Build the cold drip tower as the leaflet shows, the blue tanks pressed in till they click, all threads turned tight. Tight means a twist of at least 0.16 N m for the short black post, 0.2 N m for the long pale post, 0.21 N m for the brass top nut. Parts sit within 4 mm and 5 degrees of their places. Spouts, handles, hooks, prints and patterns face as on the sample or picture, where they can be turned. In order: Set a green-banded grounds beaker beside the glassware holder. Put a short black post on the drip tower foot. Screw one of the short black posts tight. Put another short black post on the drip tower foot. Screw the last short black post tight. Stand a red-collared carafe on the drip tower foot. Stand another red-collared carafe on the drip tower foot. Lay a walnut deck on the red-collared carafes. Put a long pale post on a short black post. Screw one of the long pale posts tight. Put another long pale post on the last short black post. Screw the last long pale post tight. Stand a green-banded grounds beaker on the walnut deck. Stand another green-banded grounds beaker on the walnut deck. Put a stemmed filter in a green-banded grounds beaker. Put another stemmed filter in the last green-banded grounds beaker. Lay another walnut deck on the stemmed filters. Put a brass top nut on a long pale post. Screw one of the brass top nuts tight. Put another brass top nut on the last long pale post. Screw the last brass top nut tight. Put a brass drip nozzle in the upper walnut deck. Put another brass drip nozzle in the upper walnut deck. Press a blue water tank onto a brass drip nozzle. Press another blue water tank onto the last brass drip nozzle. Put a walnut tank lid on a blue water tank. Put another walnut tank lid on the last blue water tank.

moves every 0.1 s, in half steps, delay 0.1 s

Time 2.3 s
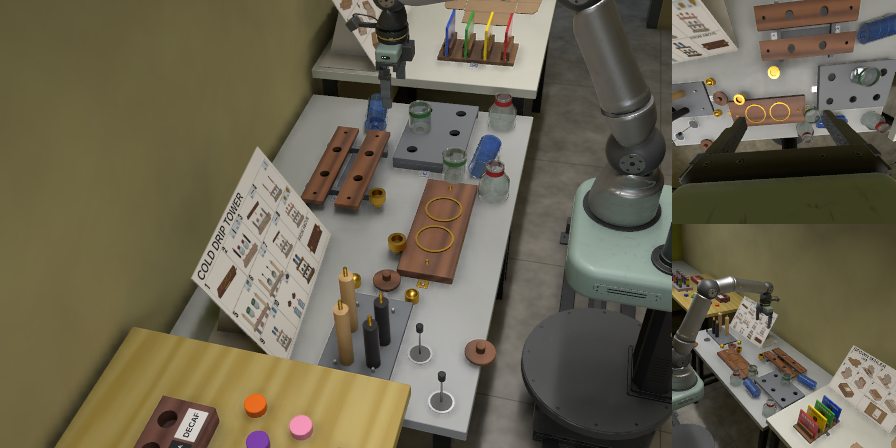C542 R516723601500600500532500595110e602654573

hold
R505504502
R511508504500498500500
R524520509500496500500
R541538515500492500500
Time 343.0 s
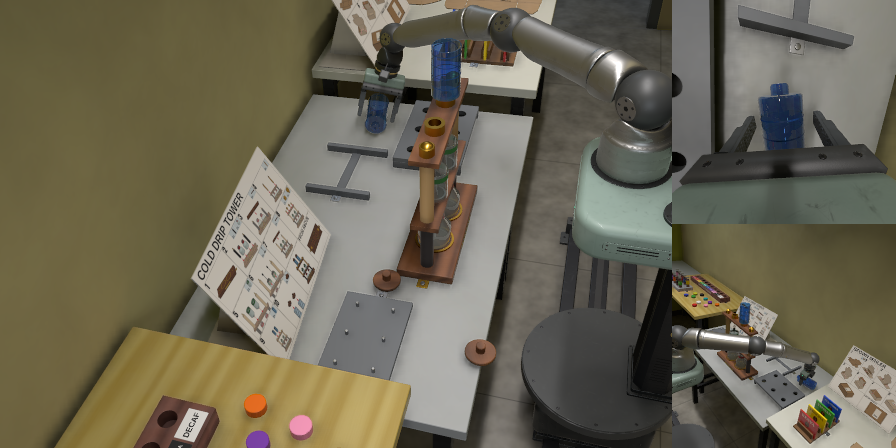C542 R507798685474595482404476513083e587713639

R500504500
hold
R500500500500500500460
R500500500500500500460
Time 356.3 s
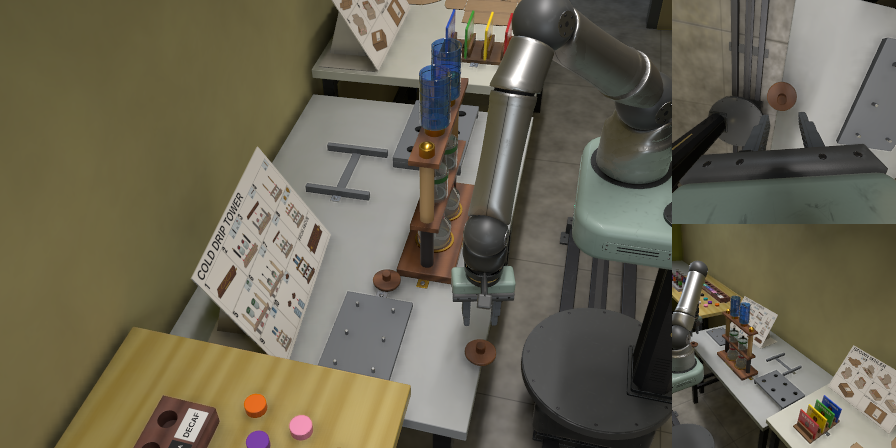C542 R548784480500600500400500506041e572652524

R498534496
R500514500
hold
hold
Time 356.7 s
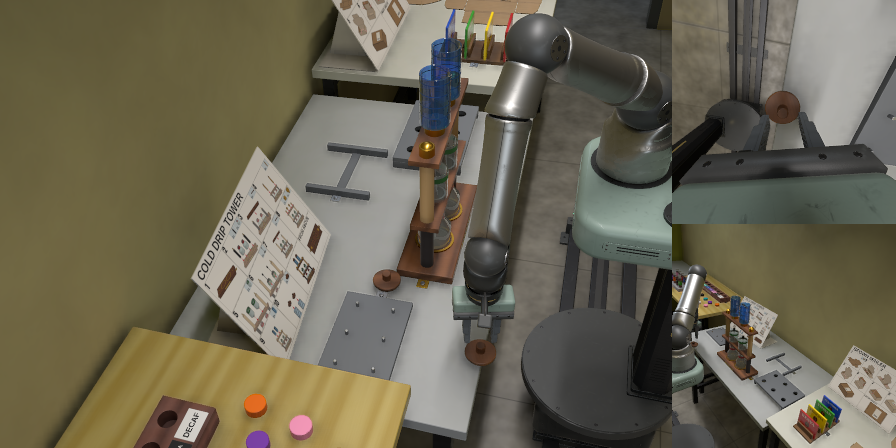C542 R548790479500600500400500506041e571655521

hold
R500508500
R500518500
R502528499
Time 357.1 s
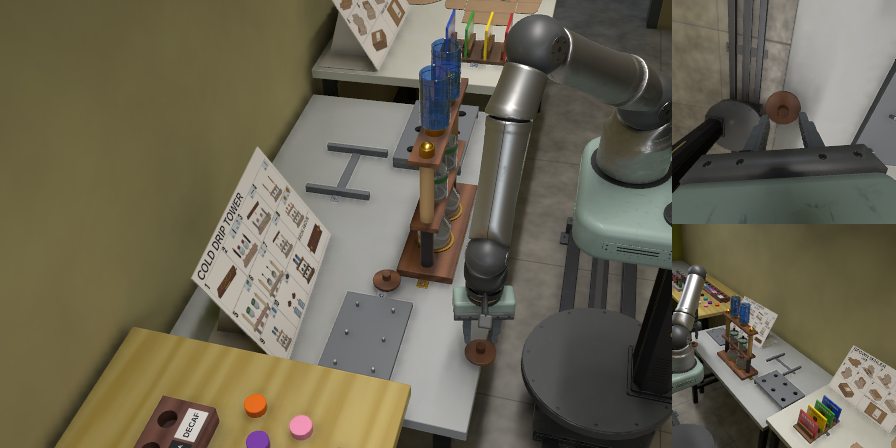C542 R548792479500600500400500506041e570656520

R502532499
R500528500
R499520498
R500510500
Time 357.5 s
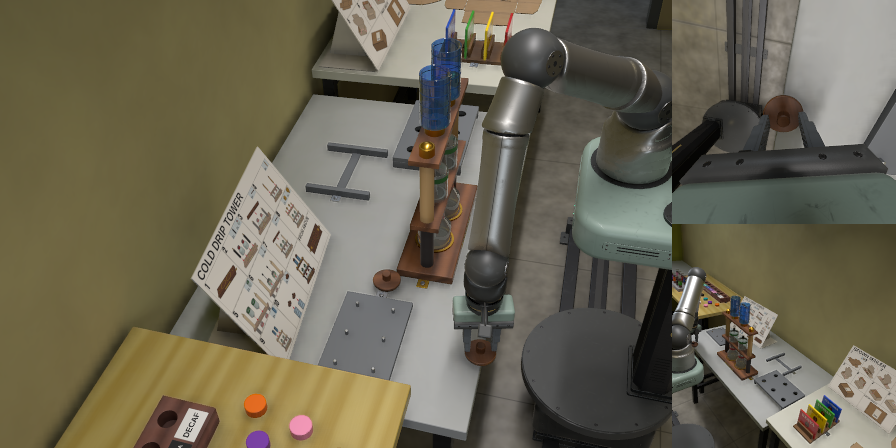C542 R548798479500600500400500506041e569660518

hold
hold
R500500500500500500460
hold
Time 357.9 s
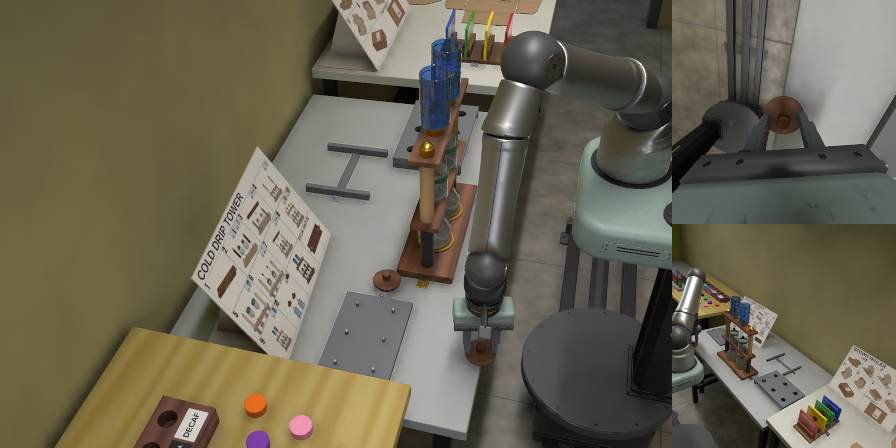C542 R548799479500600500400500506035e569660518

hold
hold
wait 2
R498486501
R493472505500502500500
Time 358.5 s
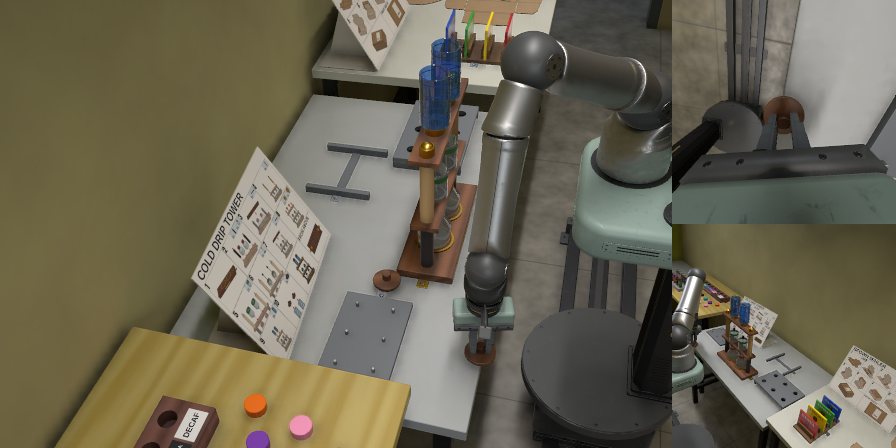C542 R548798479500600500400500506017e569659518

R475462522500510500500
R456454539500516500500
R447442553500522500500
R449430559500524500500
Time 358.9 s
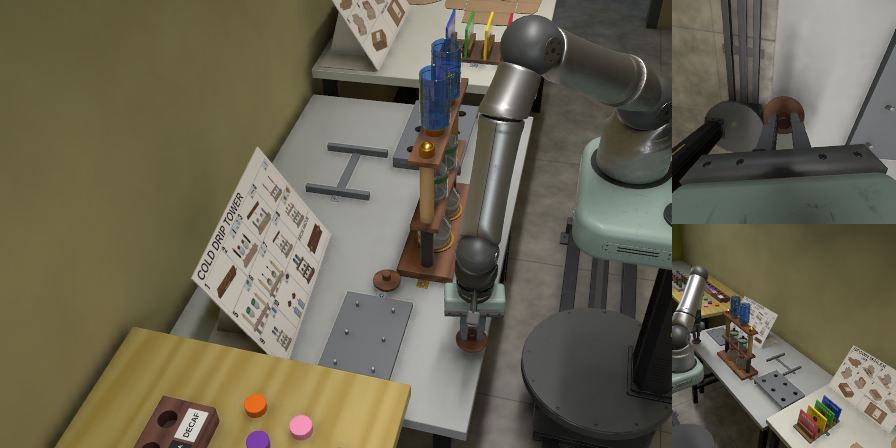C542 R541789485500600500401500515019e569653528

R464418557500526500500
R481408552502526499500
R496402547502526499500
R505402541500526500500
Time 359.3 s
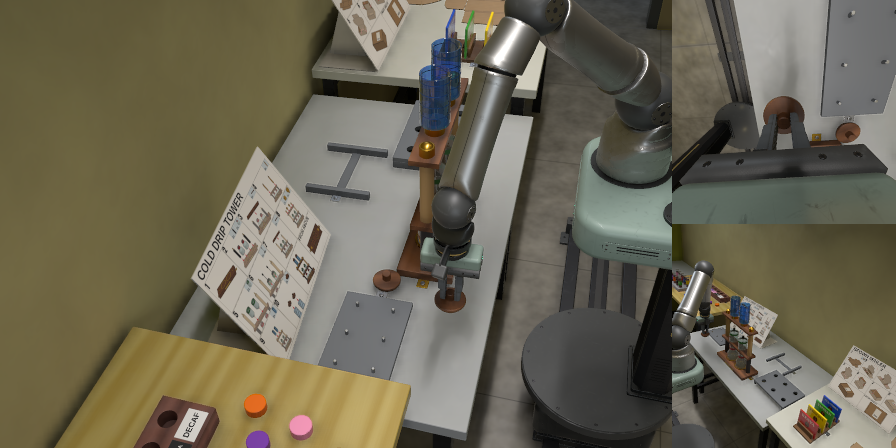C542 R535770498500600500406500534017e577640540

R510400539500524500500
R513400540500524500500
R513400540499524498500
R513400540499524498500
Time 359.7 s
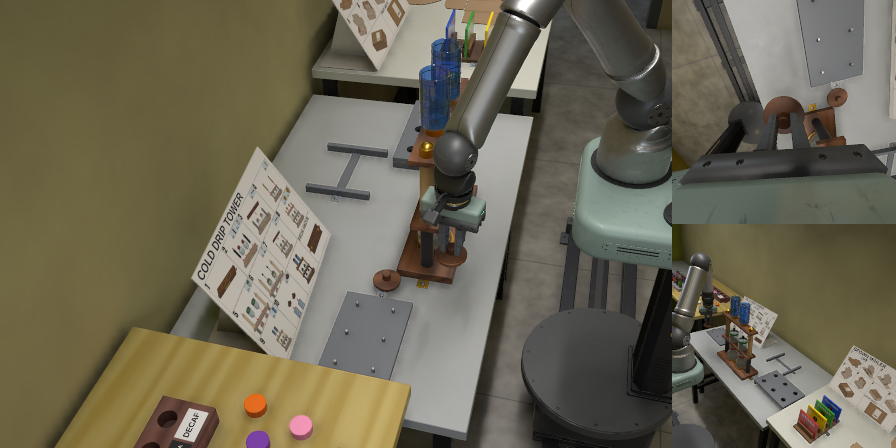C542 R537747507499600500414499551017e593628549

R510400539502524499500
R512400538502524499500
R512400538500524500500
R511400541500526500500
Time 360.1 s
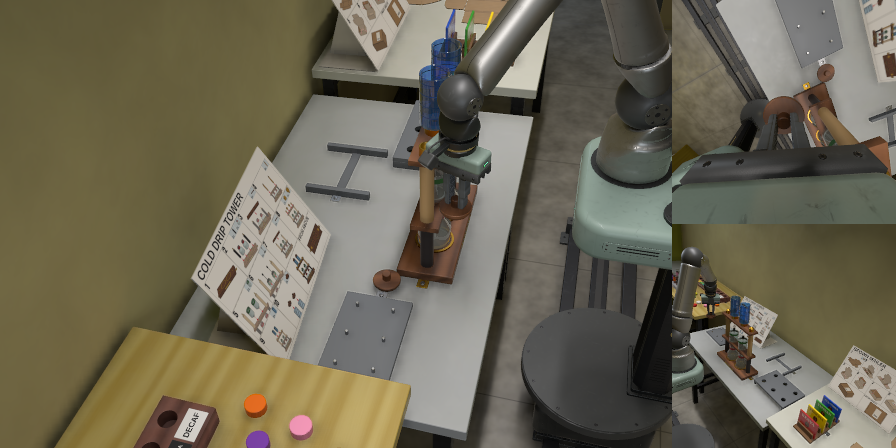C542 R540725515500600500425500566017e611620554

R511400541501526497500
R511400541501524497500
R510402544500524500500
R511404550500526500500
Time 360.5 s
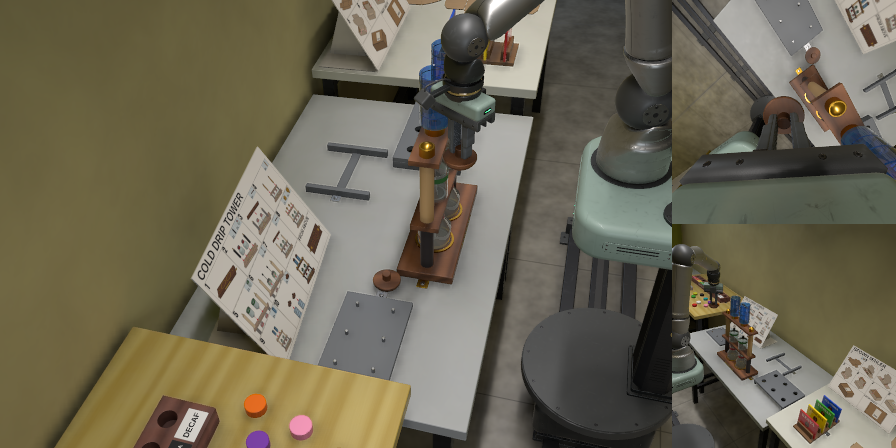C542 R542702524500600500440500580017e625617555

R509408557500526500500
R507412562500526500500
R506420569502528499500
R504428579502528499500
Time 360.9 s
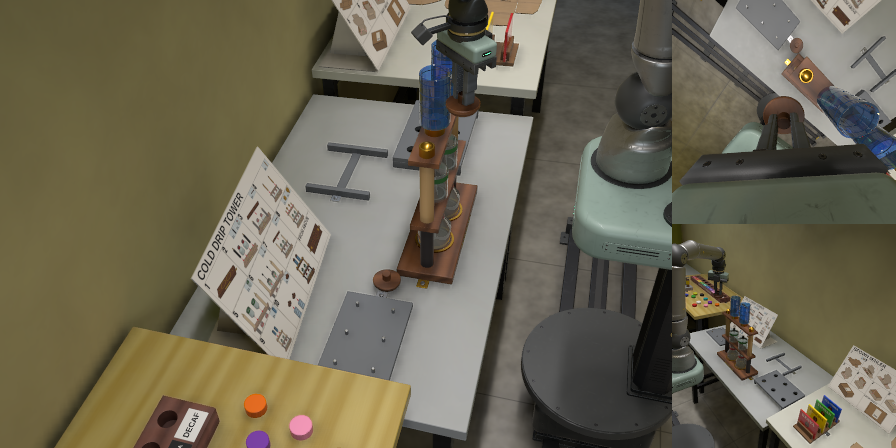C542 R544682538500600500457500590017e633616556

R499440590500528500500
R498452597500528500500
R496468602502526499500
R493482605502526499500
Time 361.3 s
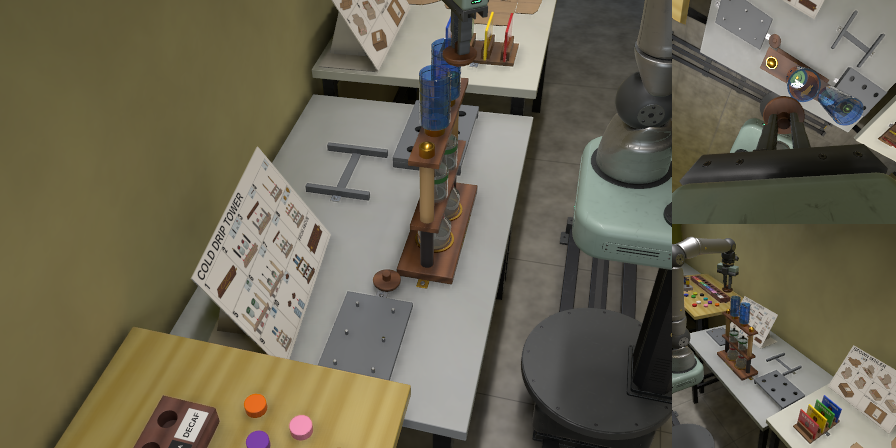C542 R544670558500600500478500597017e635616558

R492496608500528500500
R492510603500528500500
R494528577500524500500
R496542547502520499500
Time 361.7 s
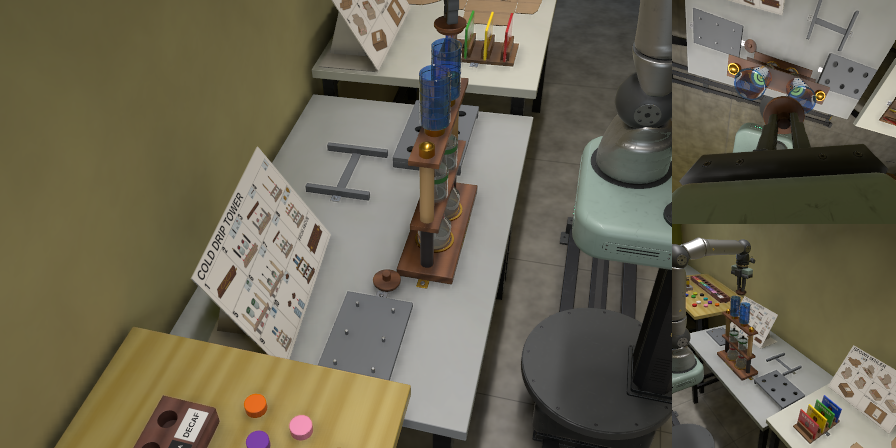C542 R543670581500600500498500600017e630616560

R499542522502512499500
R499532507
R500516500
hold
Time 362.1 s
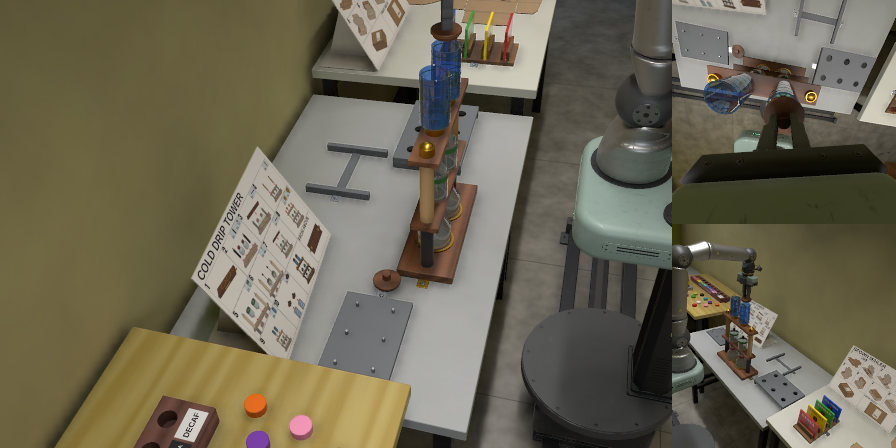C542 R542678585501600500506500600017e629616561

hold
hold
R499506498
R499512498
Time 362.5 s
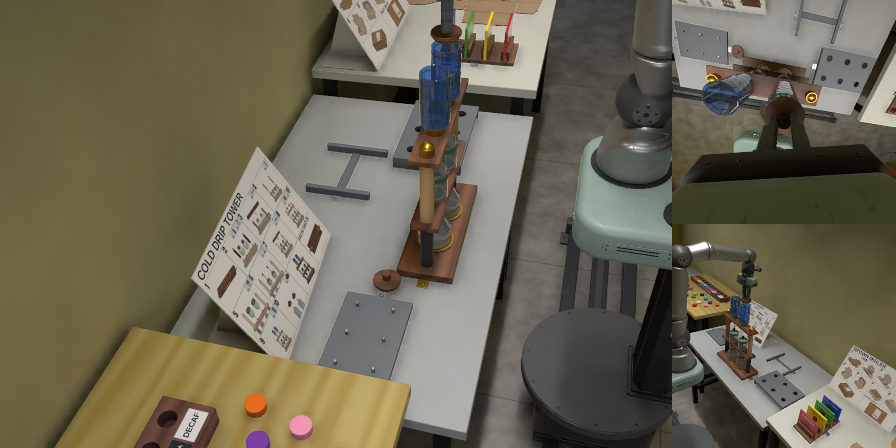C542 R543679585500600500506500600017e630616561

R499516498
R499516498
R500516500
R500514500
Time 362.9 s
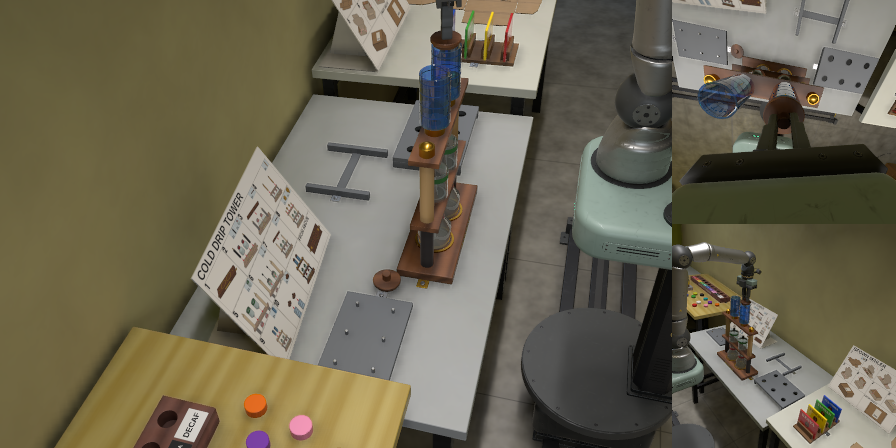C542 R542682584500600500505500600017e629616561

R500512500
R500510500
R500506500
hold
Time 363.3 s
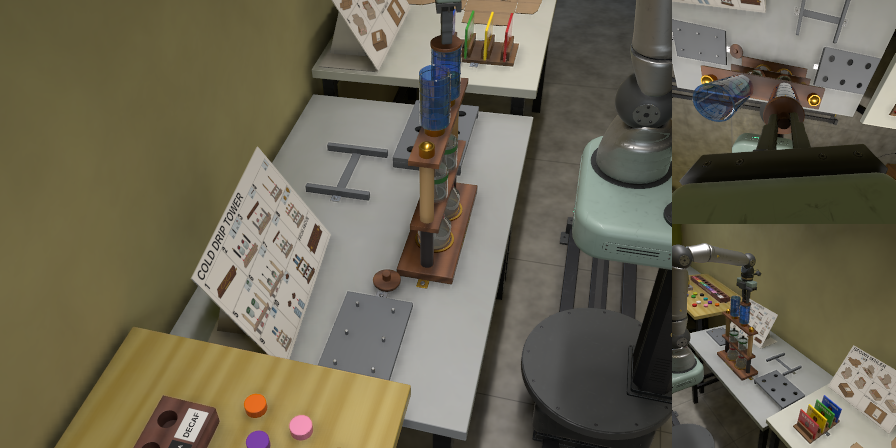C542 R542684584500600500505500600017e629616561

hold
R500504500500500500517
hold
hold
hold
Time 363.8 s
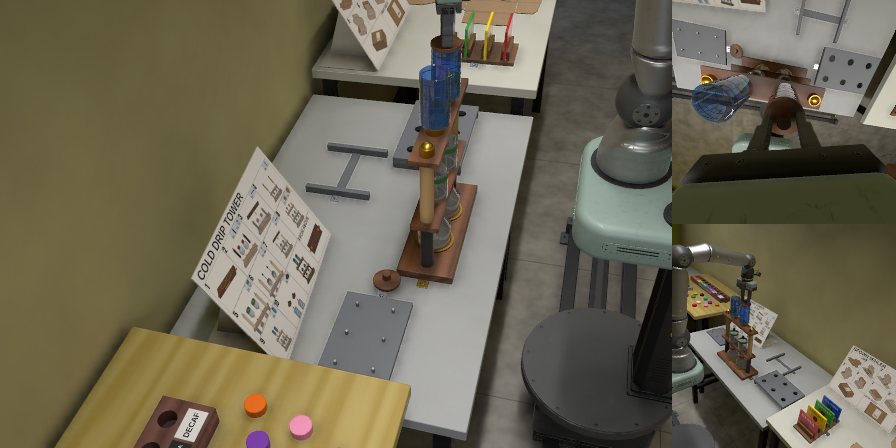C542 R542684584500600500505500600034e629616561

hold
hold
R497486499
R494472496500502500500
R478462485501504502500
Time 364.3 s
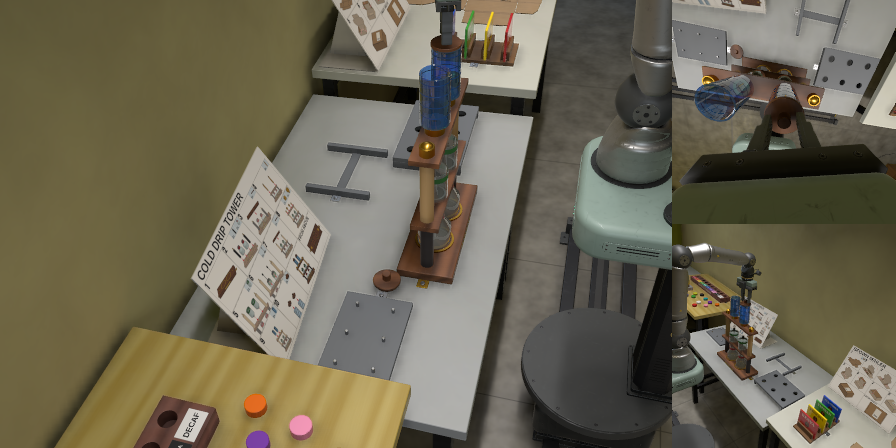C542 R542681584500600500506500600034e629616561

R458460473501510502500
R441480458500518504500
R431508447501528506500
R431532441501534506500
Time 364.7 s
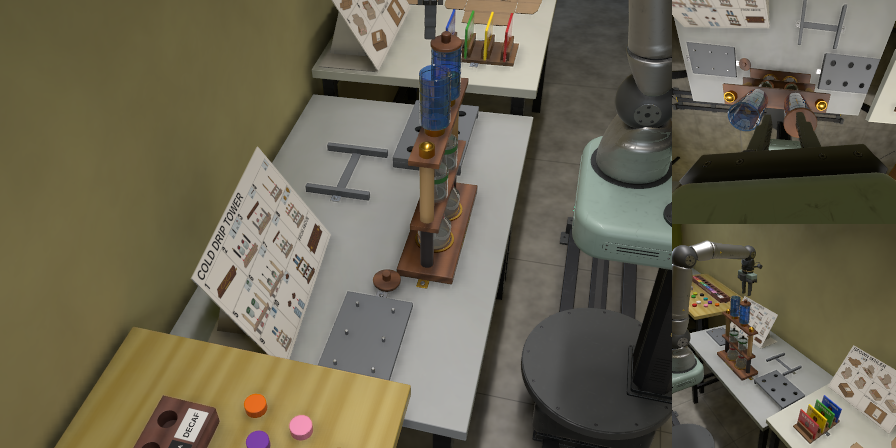C542 R530677576497600501520500598034e621617562

R431552436501534508500
R435562434503534507500
R443566433503536507500
R447572433504536509500
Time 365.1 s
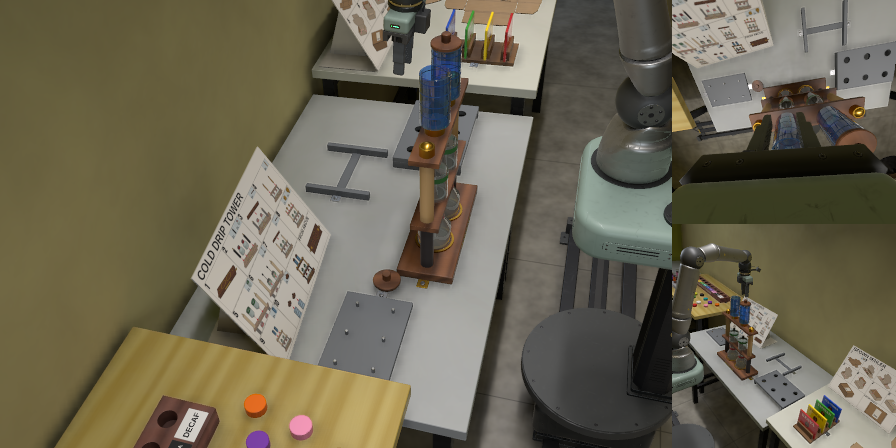C542 R516690561493600504545499589034e610620561

R452574434504536509500
R457578436503536507500
R464582437505536507507
R469584439505536507500
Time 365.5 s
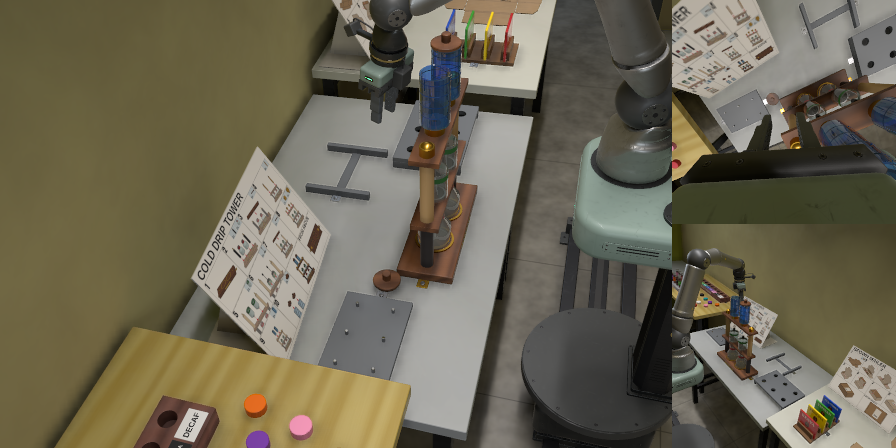C542 R506708547490599511568499573041e598625556

R475588441505536507500
R480592448507536506500
R483594451507536506500
R485598456507538506500
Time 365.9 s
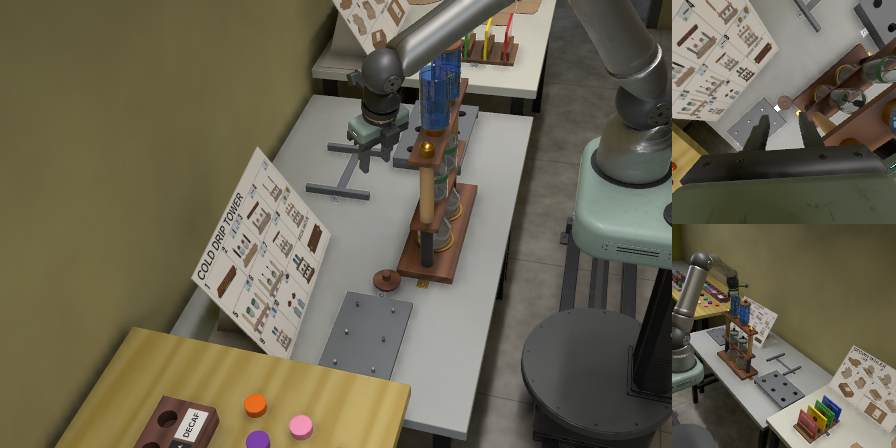C542 R501728535490598519586499552041e586632547

R490602463507538506500
R499606477508536503500
R504608489508536503500
R511608504508536503500
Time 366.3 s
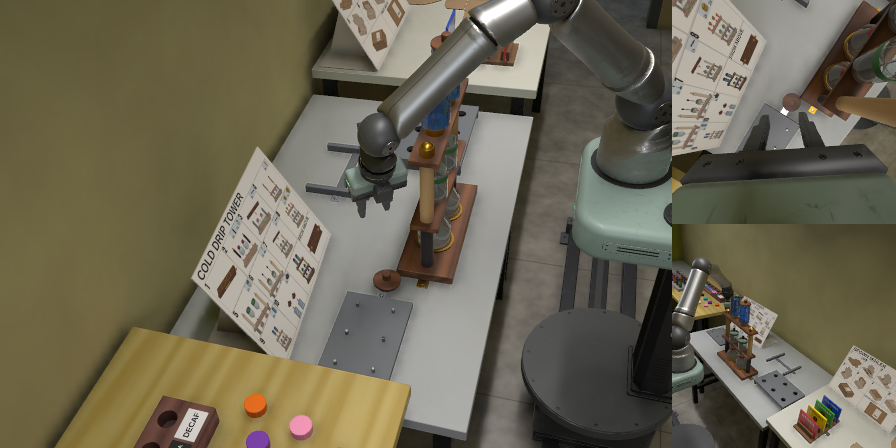C542 R500752529494596527597499525041e575643535

R514608513507536501500
R515608520507536501500
R515604520507532501500
R513592516504520500500
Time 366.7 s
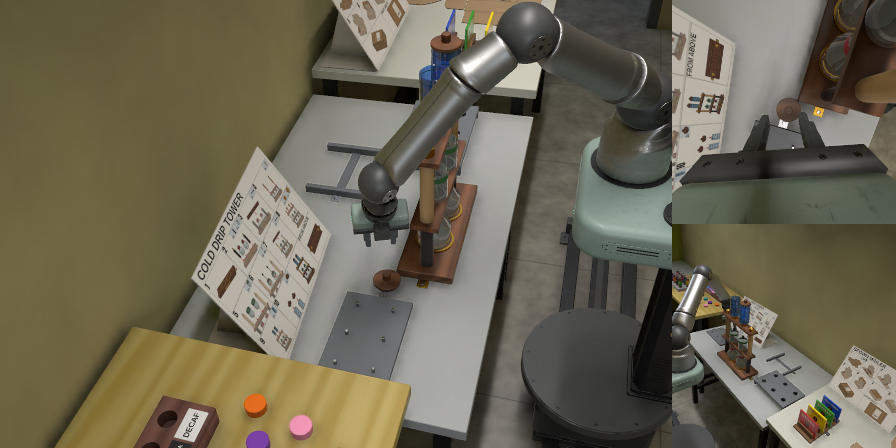C542 R504775533501594534600500498041e566657527

R508578509501510502500
R504556505
R501534502500500500500
R498516501
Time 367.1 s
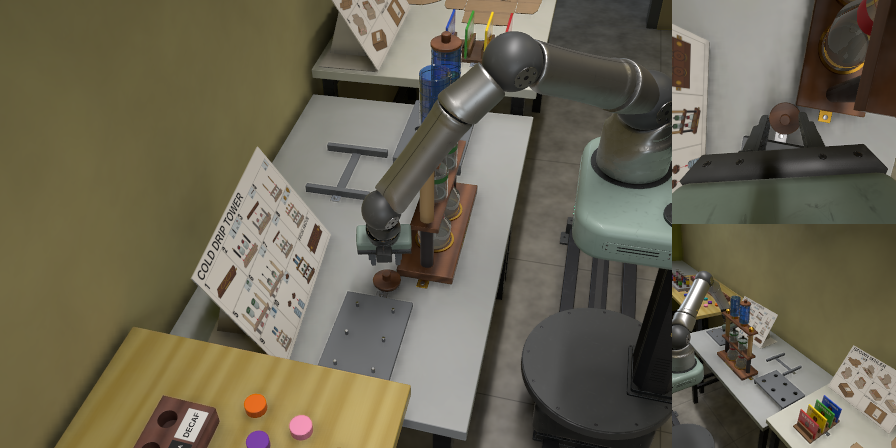C542 R505788534502594534600500494041e562665525

hold
hold
hold
R500508500
R502518499
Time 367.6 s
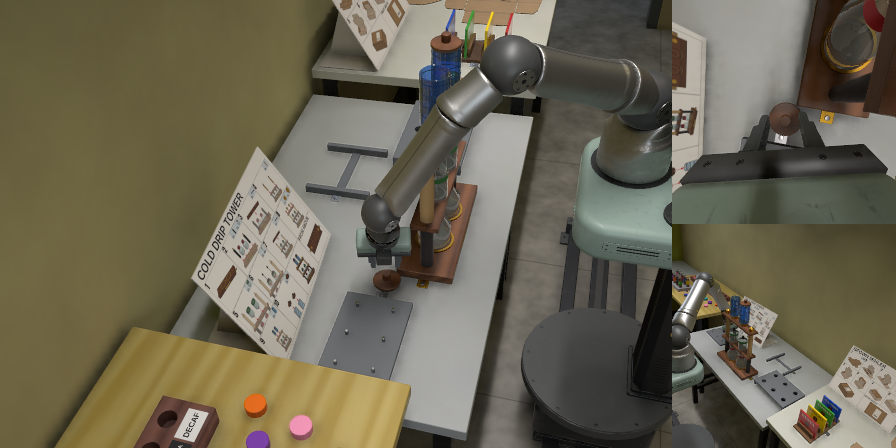C542 R505789534502594534600500494041e561666525

R502528499
R500532500e487522501
R500530500
R500520500
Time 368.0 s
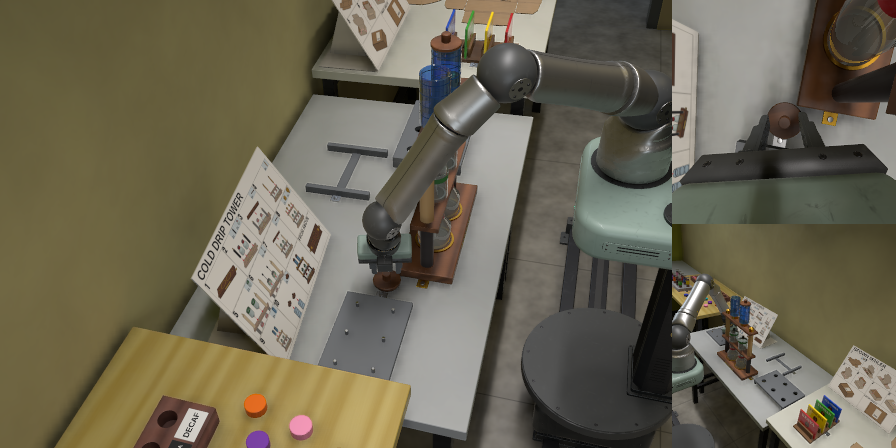C542 R505796534502594534600500494041e559670524

R501510497
hold
R500500500
R500500500500500500460
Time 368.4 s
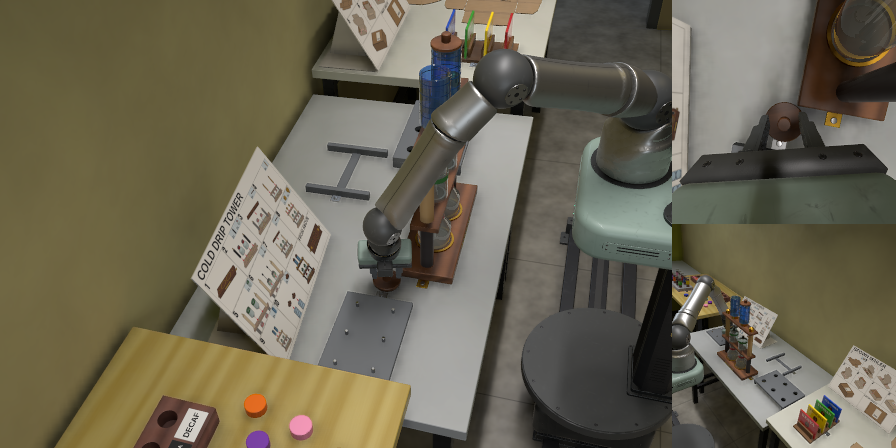C542 R505798534502594534600500494041e559671524

hold
hold
hold
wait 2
R500486500
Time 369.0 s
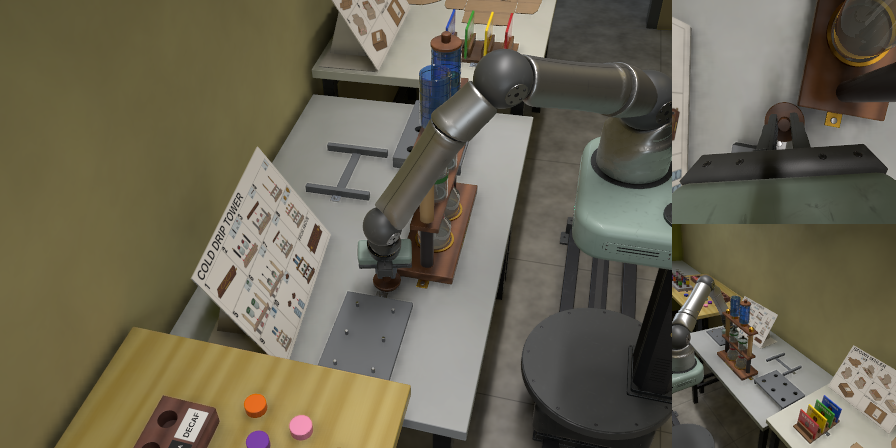C542 R505798534502594534600500494017e559671524

R500472500
R500458500
R500448500
R498428494500494500500
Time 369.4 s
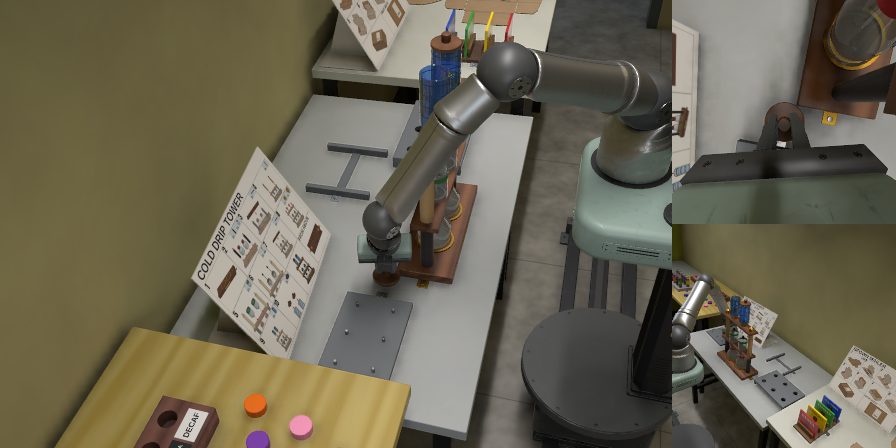C542 R505791534502594534600500494017e562665525

R496410491500486500500
R494398487500478500500
R494394485502472499500
R493392483502468499500
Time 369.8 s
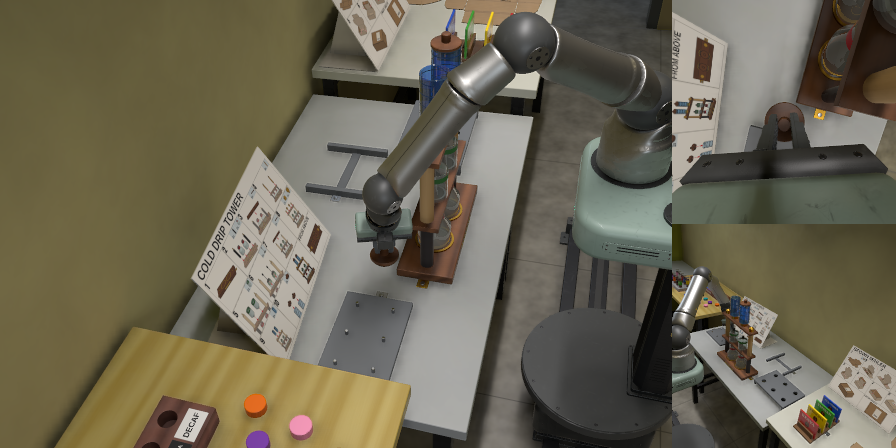C542 R504770532497594534600500507017e571651528

R494392485499468498500e546440530
R497392493499468498500e546442537
R497390499500468500500e550446535
R502390504500468500500
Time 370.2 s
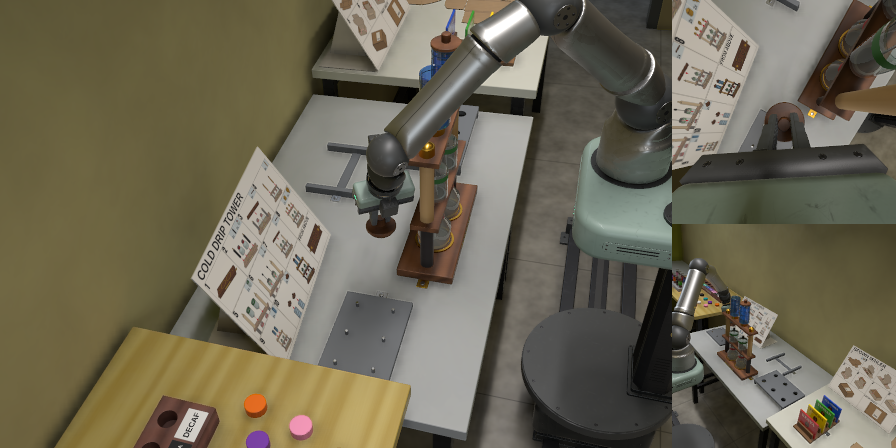C542 R503746529489594532595500532017e582638535

R505392511500468500500
R509394516500468500500
R511394521502468499500
R515394524502468499500
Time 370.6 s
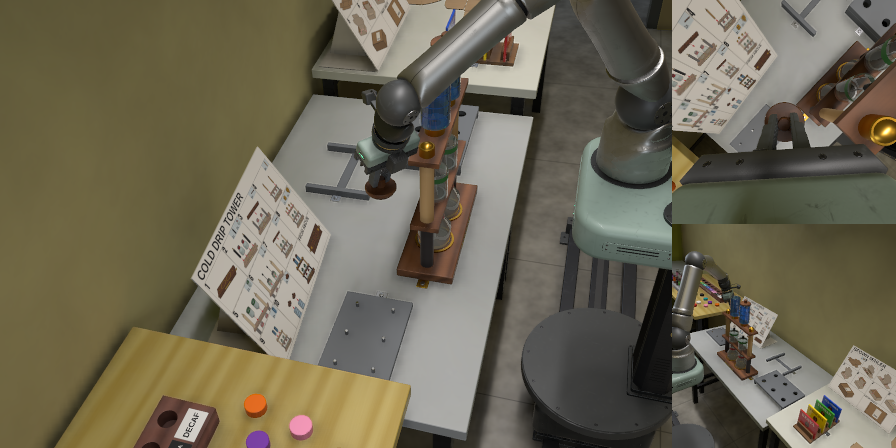C542 R504722532481594528584500555017e595628543

R520396526500468500500
R524398526500468500500
R528400529500468500500
R532404534500470500500
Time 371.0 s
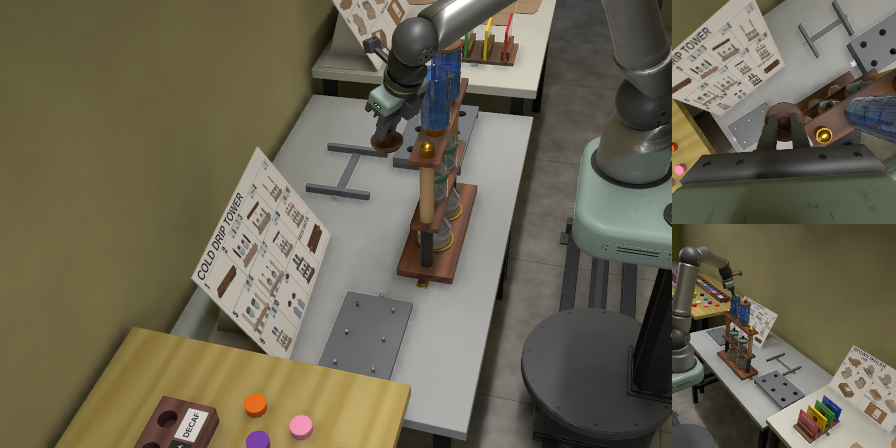C542 R509699538475594523568500574017e610621551

R538406538499470498500
R544412542499468498500
R549424548500468500500
R556446554502470499500
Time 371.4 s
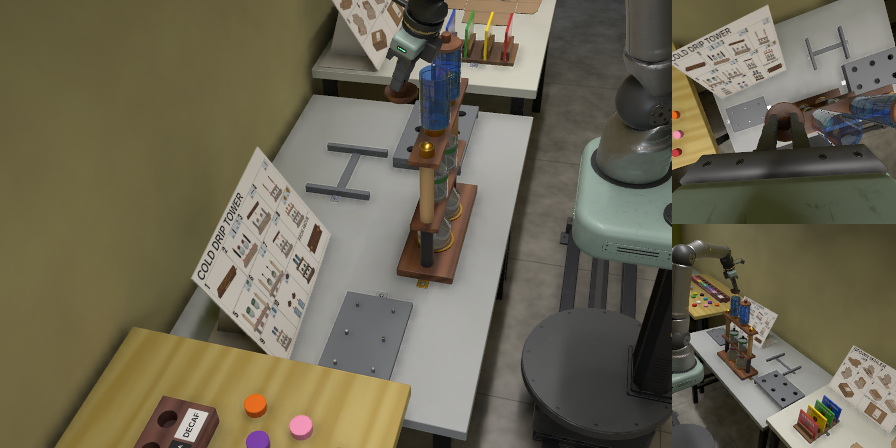C542 R518678547470594516548500588017e626617556

R558468553502474499500
R554492549500484500500
R547512543500492500500
R528524525
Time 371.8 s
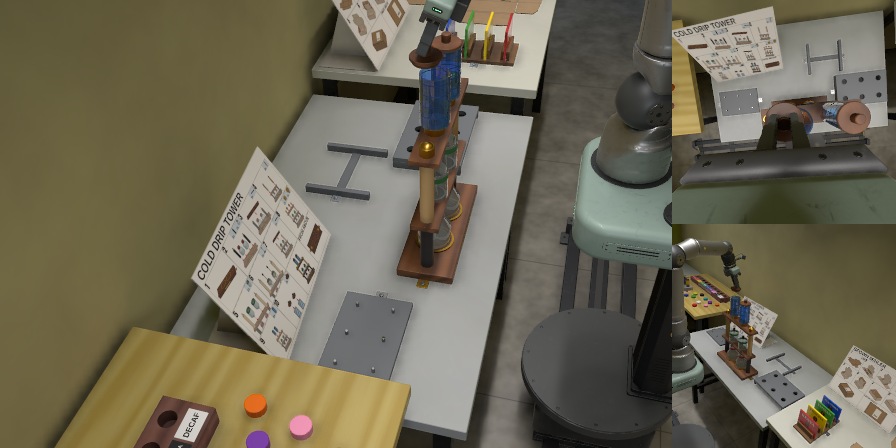C542 R530673558468594511533500594017e641616559

R510526509
R500516500
R500504500500498500500
R500500500500498500500
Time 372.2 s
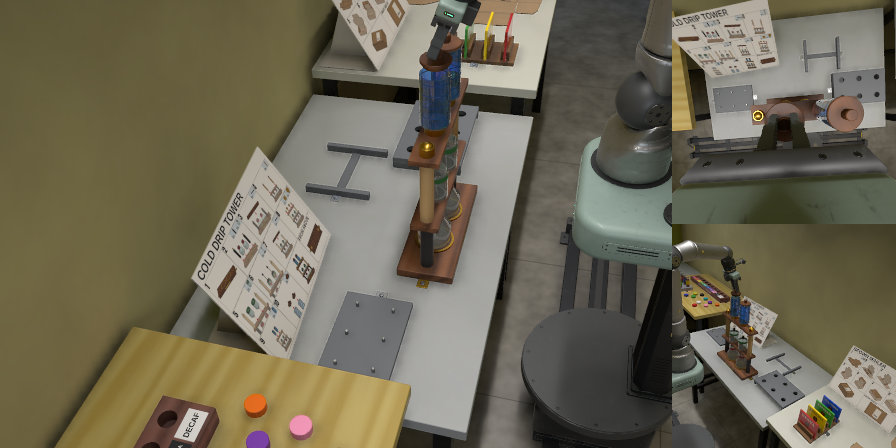C542 R533677560468594511532500595017e642616559

hold
hold
hold
R498506501
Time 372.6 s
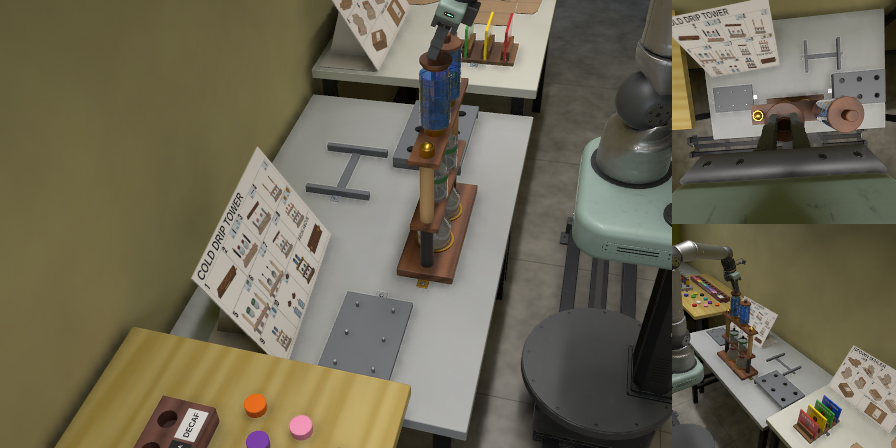C542 R533677560468594511531500595017e642616559

R496512500
R497516499
R500516500
R500514500
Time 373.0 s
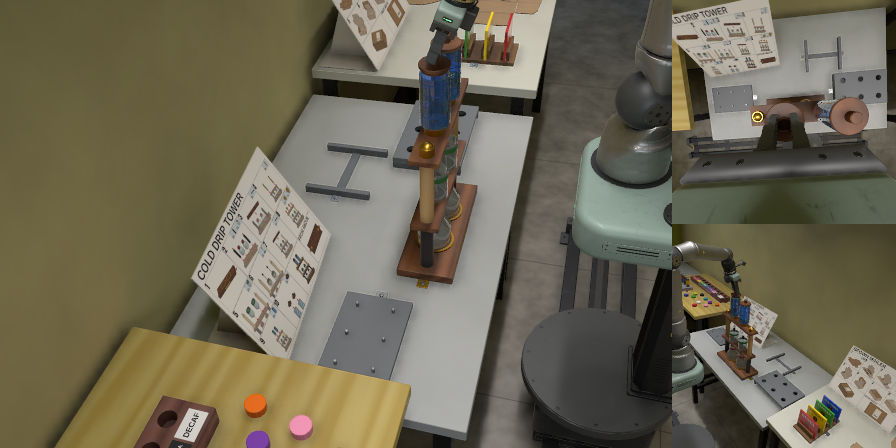C542 R532681560468594511531500595017e641616559

R498514501
R500512500
R500510500
R500506500
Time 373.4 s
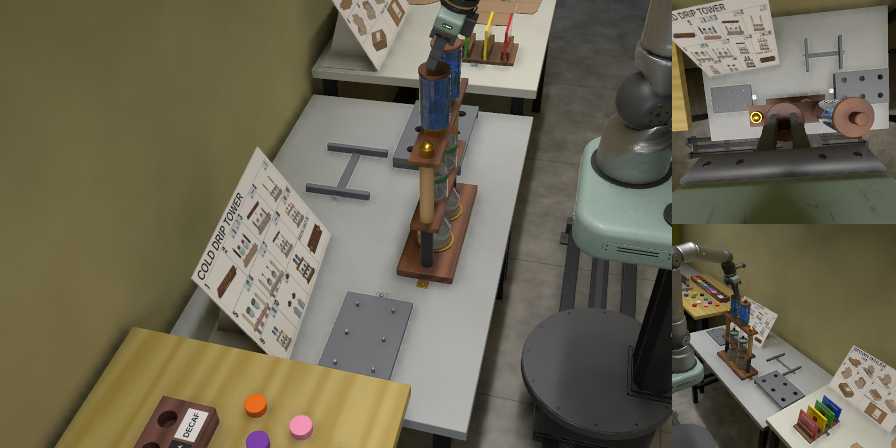C542 R532683560468594511531500595017e641616559

hold
hold
R500504500500500500517
hold
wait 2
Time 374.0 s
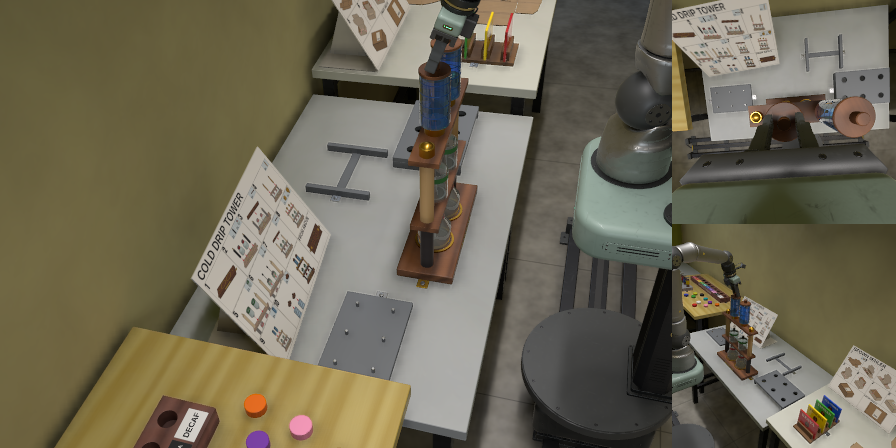C542 R532684560468594511531500595034e641616559

hold
hold
R500490500
R500476500
R500458496
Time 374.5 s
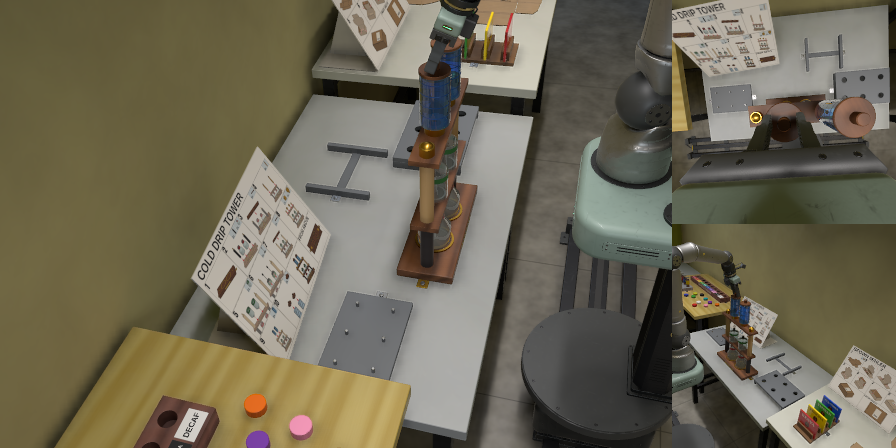C542 R532682560468594511531500595034e641616559

R499444487
R496444460
R495454433
R493474414
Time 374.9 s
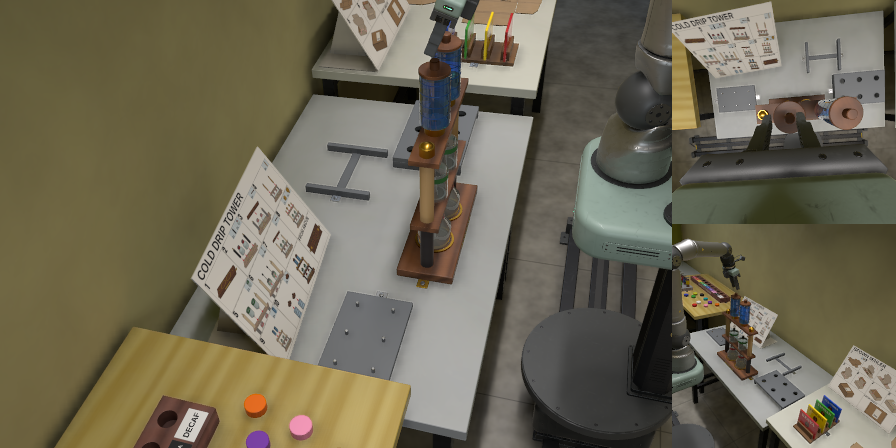C542 R532671554468594511532500595034e640616558

R493490407500500500540
R492500416500500500540
R493500429500500500538
R496500451
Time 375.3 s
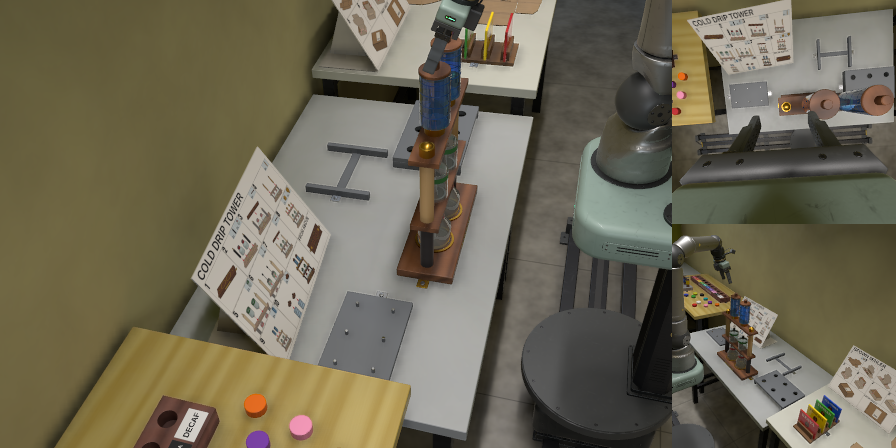C542 R530668535468594511532500595088e634616556

R498500470
R498500486
hold
hold
